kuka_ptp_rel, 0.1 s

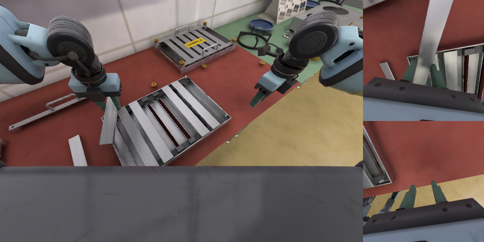R joints 111 56 -77 112 89 -98 20, 473 -277 77, 0 1 -100, 58 -82 -1, 40. L joints 137 49 -109 118 -83 87 76, 445 246 77, -2 12 -99, 16 -98 -13, 36. Torso joints 383. Base. Head 0 60. Camera 190 0 418, 50 0 -87, 0 -100 0

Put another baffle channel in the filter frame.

R: PTP_REL {A1 -0.10, A2 -0.01, A3 -0.05, A4 0.00, A5 -0.06, A6 0.07, A7 0.00}
L: PTP_REL {A1 0.10, A2 -2.95, A3 -0.03, A4 0.29, A5 0.81, A6 -1.93, A7 6.42}
L: GRIP(26.7)
